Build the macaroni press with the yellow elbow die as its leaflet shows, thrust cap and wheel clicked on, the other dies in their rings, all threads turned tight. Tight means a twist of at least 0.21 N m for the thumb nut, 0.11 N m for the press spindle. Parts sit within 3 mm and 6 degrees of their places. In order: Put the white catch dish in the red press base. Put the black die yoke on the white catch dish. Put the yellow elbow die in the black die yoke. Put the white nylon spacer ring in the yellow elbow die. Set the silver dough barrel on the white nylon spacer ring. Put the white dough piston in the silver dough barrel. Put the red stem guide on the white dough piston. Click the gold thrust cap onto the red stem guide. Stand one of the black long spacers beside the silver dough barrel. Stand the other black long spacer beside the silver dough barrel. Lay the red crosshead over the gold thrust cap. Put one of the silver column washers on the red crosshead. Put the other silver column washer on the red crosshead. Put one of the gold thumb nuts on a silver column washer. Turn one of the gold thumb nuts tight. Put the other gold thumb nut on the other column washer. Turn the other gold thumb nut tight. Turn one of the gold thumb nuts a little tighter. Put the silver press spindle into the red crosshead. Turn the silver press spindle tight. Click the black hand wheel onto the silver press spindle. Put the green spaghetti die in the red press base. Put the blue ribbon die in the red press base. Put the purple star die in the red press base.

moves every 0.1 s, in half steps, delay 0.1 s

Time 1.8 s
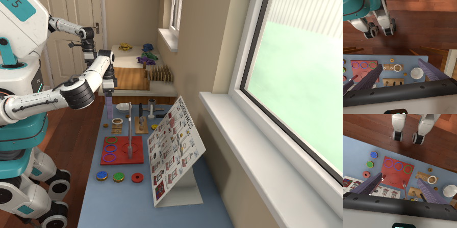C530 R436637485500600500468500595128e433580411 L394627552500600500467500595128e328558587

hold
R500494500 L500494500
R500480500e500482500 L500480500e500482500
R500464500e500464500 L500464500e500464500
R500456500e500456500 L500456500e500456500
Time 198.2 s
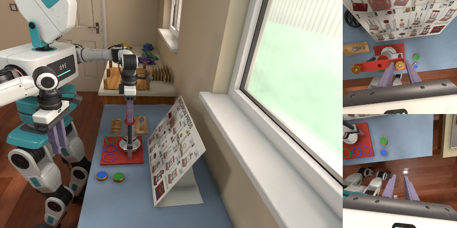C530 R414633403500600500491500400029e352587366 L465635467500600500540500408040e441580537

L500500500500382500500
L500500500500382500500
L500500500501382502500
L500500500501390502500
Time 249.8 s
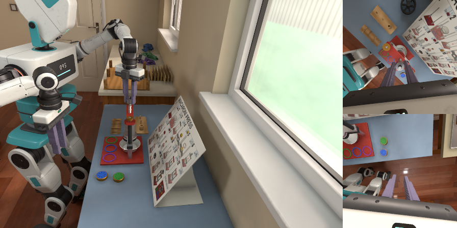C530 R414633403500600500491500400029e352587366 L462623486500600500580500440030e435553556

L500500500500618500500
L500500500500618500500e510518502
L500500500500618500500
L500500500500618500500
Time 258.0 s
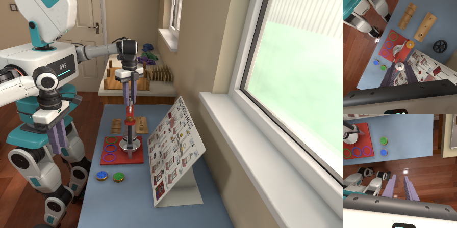C530 R414633403500600500491500400029e352587366 L462625486501600500566500575030e444574557

hold
hold
hold
hold
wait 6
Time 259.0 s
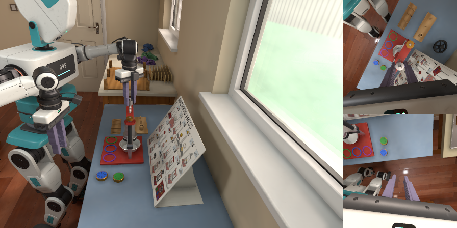C530 R414633403500600500491500400029e352587366 L462625486501600500566500575030e444574557

L500500500500528500500
L500500500500554500500
L498500501500540500500
hold
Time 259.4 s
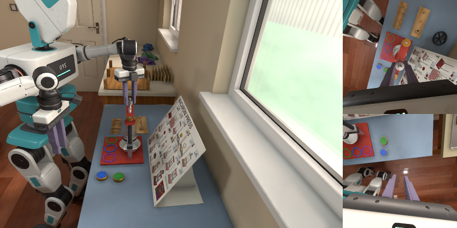C530 R414633403500600500491500400029e352587366 L462625486500600500582500557030e444575557

hold
hold
hold
hold
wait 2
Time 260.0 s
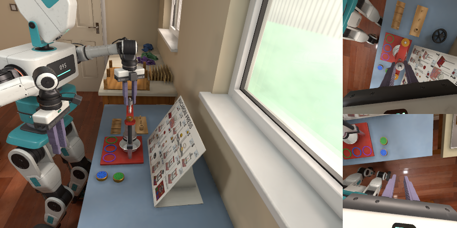C530 R414633403500600500491500400029e352587366 L462625486501600499583500556030e444575557

hold
hold
hold
hold
hold
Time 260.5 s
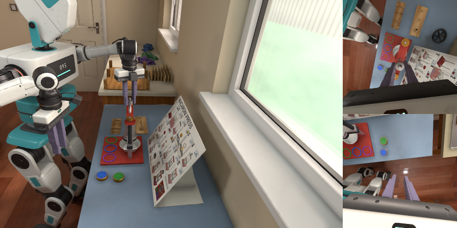C530 R414633403500600500491500400029e352587366 L462625486501600499583500556030e444575557

hold
hold
hold
L500500500500502500511
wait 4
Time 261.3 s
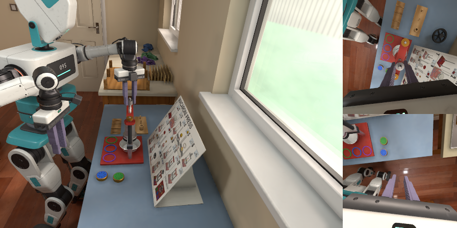C530 R414633403500600500491500400029e352587366 L462625486500600499583500556038e444575557

hold
hold
hold
hold
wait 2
